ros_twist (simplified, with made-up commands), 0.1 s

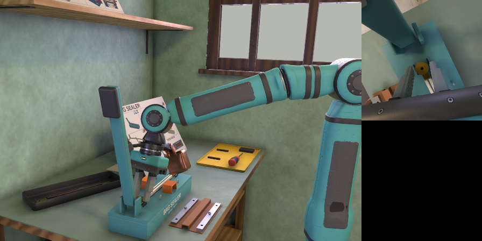R 462 360 888, -1 30 -95, 100 6 0, 31. Camera -184 1004 1305, 61 -77 -21, -78 -63 3

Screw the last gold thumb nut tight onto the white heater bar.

twist: {linear: {x: 0.005, y: 0.006, z: -0.003}, angular: {x: -0.01, y: 0.01, z: 2.00}}
gripper: {position: 0.031}
